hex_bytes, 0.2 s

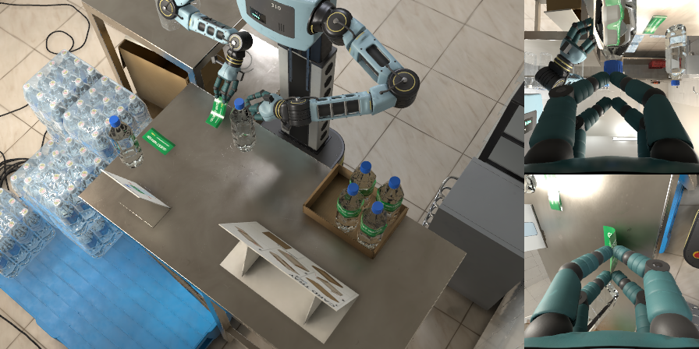R -234 1754 1260, -36 80 -48, 48 60 64, 0, tips 18 -6 133, 19 9 133, -19 7 134, -19 -7 134. L -109 1540 1074, -67 53 52, -61 1 -79, 0, tips 19 5 131, 19 -10 131, -19 -7 132, -19 7 131. Base. Camera 1840, -4 88 47, 100 5 0

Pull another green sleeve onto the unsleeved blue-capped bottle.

7FF71E7D85FC8077FBFFF80080080080080080080080080080080080082E8048147FF6CB7FFFFF8007DA7F48008008008008207EC8007F17EC800800800
